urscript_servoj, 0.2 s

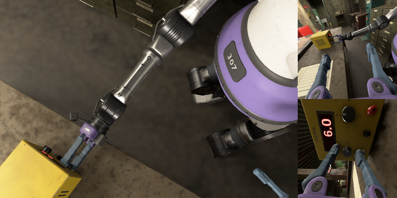R joints 49 -15 -44 33 3 11 -56, 713 150 78, 76 64 0, -14 17 -97, 45. L joints -28 20 61 135 118 -85 132, 279 358 224, 64 -75 -18, -76 -65 4, 100. Torso joints 212. Camera 514 283 967, -8 -28 -96, -96 26 1
servoj([0.8524, -0.2567, -0.7745, 0.5773, 0.0564, 0.1900, -0.9814]) # right
rq_move(140) # right
servoj([-0.4902, 0.3517, 1.0666, 2.3558, 2.0570, -1.4790, 2.3097]) # left
rq_move(0) # left
set_torso([0.212])

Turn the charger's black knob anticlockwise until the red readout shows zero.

servoj([0.8595, -0.2630, -0.7734, 0.5626, 0.0556, 0.1935, -0.9808]) # right
